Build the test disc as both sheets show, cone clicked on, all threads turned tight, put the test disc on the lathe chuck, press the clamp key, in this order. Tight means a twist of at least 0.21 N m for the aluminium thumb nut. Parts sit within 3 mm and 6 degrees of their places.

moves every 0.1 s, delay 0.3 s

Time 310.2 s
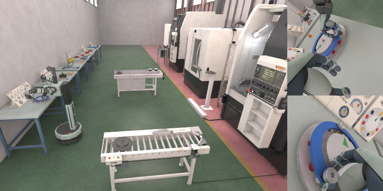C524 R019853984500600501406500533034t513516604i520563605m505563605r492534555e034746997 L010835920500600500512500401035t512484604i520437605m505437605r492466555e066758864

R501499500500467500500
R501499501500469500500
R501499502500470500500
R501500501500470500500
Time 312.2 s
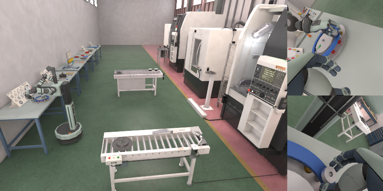C524 R019852984500600500590500457034t513516604i520563605m505563605r492534555e020755999 L010835920500600500512500401035t512484604i520437605m505437605r492466555e066758864

R500500502501502501500t500505500i500495500m500495500
Rt500508500i500492500
R501499501500501500500t500505500i500496500m500495500
R500499501499501500500t500501500i499501500m500495500
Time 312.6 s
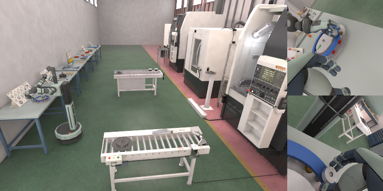C524 R019853984500600500590500457034t513516604i520563605m505562605r492534555e020755999 L010835921500600500512500401035t512484604i520437605m505437605r492466555e066758864

R500500501500503500500t501510498i499495499m500495498r500500499
R500500501500512500500t502521493i498489497m500490496r500500498
R500500501500524500500t502522493i499488497m500490495
R501500501500538501500t502519494m500491496r500500497
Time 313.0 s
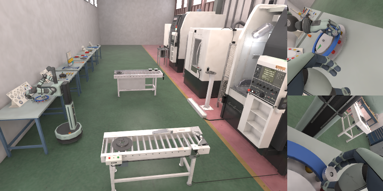C524 R019852984500600500589500455026t513520605i521559605m505558606r492534555e021755999 L010835921500600500512500401035t512484604i520437605m505437605r492466555e066758864

R501500501500550501500t502519494i498488497m500490496e510514551
R501500501499555500500r500500498
R501500501499556500500t502520493r500500498
R501500500500557501500t503523492i498487497m499489496r500500498
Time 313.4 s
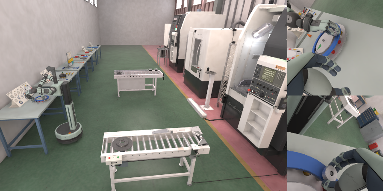C524 R019853984500600501568501427023t513522604i521558605m505557605r492534553e022757999 L010835921500600500512500401035t512484604i520437605m505437605r492466555e066758864

R501500499500556501500t503526490i498486496m499488495r500500498
R501500499500547500500t504529489i498485496m499487495r500500498
R500500499500538500500i498485495r500501498e491491475
R500501499500535501500
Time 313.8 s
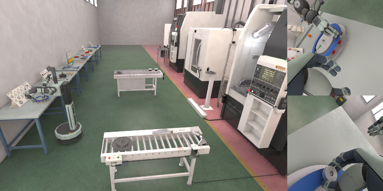C524 R019853985500600500490500401023t512522604i520558605m505557605r492534550e027761999 L010835921500600500512500401035t512484604i520437605m505437605r492466555e066758864

R500501499500533501500t505529488r500501499
R500501499501530500500
R500500499501529500500
R500500499501529501500t506529488r500501499
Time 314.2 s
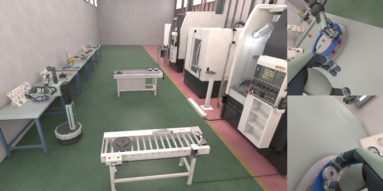C524 R019853985500600500433500426022t511522604i521556605m504556605r492534548e024757999 L010835921500600500512500401035t512484604i520437605m505437605r492466555e066758864

R500500499501531501500
R500500499500534501500
R500500499500535501500e518502448
R499500500501538501500e510508465
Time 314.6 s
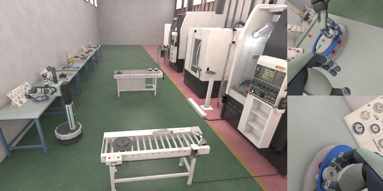C524 R019853984501600500408501462022t511522604i521556605m504556605r492535548e025746999 L010835921500600500512500401035t512484604i520437605m505437605r492466555e066758864

R499500500501544501500
R500500500501546501500
R500500500500544501500t508529488e501511486
R500500501500540500500
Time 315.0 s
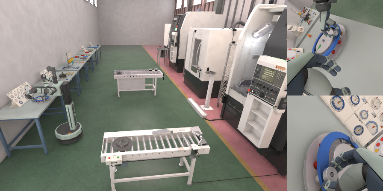C524 R019853984501600500401501513022t511522604i521556605m504556605r492536547e032746999 L010835921500600500512500401035t512484604i520437605m505437605r492466555e066758864

R501500501500535500500
R501500501501530500500
R501499500501526500500t511529489
R501499500500521500500
